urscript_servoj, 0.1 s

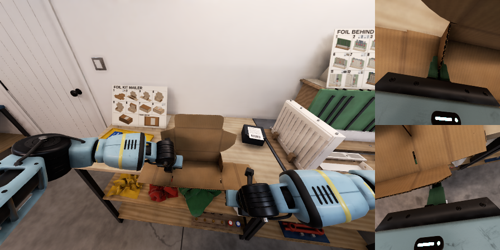R joints 104 41 -115 128 -136 72 -80, 416 -161 870, 41 1 -91, -1 -100 -1, 0. L joints 100 28 -104 96 -122 66 -103, 548 114 868, 38 -1 -92, -2 -100 0, 2. Torso joints 466. Base. Head 5 35. Camera 160 7 1402, 82 7 -57, 9 -100 0
servoj([1.8219, 0.7098, -2.0068, 2.2269, -2.3728, 1.2634, -1.3973]) # right
rq_move(255) # right
servoj([1.7524, 0.4888, -1.8157, 1.6779, -2.1366, 1.1597, -1.7923]) # left
rq_move(250) # left
set_torso([0.466])
set_base([0.000, 0.000, 0.0000])
set_head([0.0870, 0.6108])

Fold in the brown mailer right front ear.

servoj([1.8192, 0.7156, -2.0089, 2.2051, -2.3742, 1.2457, -1.4148]) # right
rq_move(254) # right
servoj([1.7388, 0.4896, -1.8249, 1.6673, -2.1433, 1.1423, -1.8023]) # left
rq_move(255) # left
set_base([0.000, 0.000, -0.0001])
